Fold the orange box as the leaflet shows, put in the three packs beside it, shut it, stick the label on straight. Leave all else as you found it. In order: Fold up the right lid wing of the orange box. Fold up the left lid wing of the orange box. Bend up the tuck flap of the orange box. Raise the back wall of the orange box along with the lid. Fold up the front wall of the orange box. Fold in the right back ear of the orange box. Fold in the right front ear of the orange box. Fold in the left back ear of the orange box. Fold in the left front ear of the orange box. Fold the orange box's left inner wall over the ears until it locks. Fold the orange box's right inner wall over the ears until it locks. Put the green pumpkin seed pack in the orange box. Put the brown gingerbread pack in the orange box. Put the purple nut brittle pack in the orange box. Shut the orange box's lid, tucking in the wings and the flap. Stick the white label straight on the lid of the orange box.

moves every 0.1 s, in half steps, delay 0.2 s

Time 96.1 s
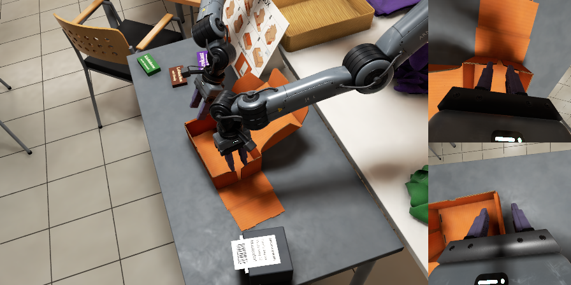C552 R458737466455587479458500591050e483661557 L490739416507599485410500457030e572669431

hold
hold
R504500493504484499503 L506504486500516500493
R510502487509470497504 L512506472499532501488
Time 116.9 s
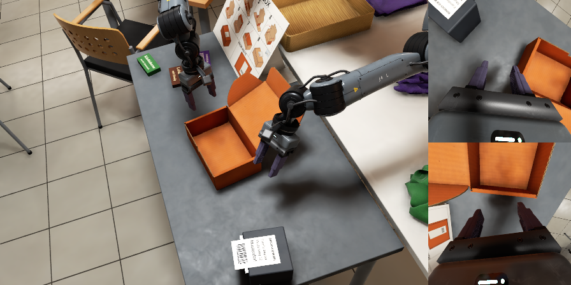C552 R461735479507599492425500434075e449640553 L509732405462587468436500577049e613673447

R434500584503506500503 L486496491500508500500
R434500581501506501500 L487494493500508500500
R435500582500504500500 L487496493500508500500
R434500584500504500500 L486498494500508500500
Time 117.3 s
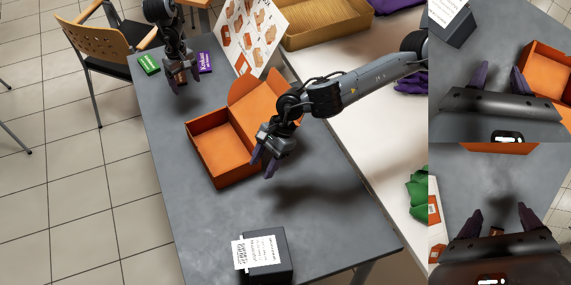C552 R446735498507599492422500437078e448634569 L506731404460587470441500580049e610670446

R434502584501506501503 L485496493500508500500
R434502584501506501500 L486496491500508500500
R435504585501506501500 L489496491500508500500
R435508585 L487496493500510500500
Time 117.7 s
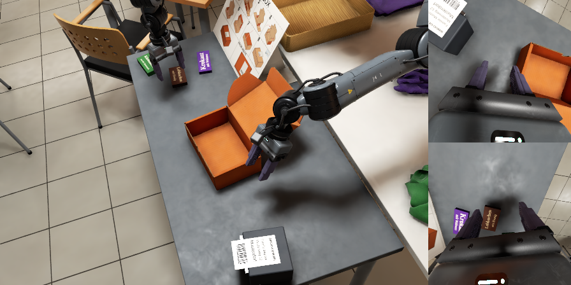C552 R431735516506600492420500440081e449628581 L503730402458587473446500584049e606667445

R436512584500504500500 L486496494500508500500
R436518581500506500500 L486496494500508500500
R435524582501506501500 L487496493500508500500
R435526580501506501500 L487496493500508500500
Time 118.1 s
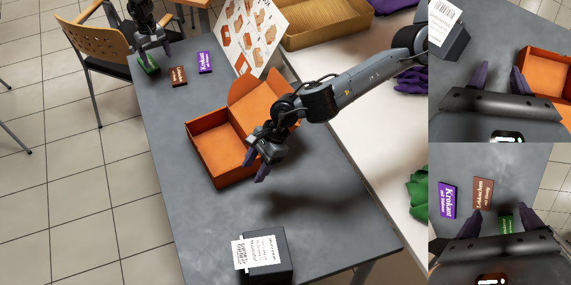C552 R417737535505600492418500443081e450624587 L500729400456587476451500587049e603664444

R441526574 L487496493500508500500
R464516546501502501500 L492498494
R490504515
hold
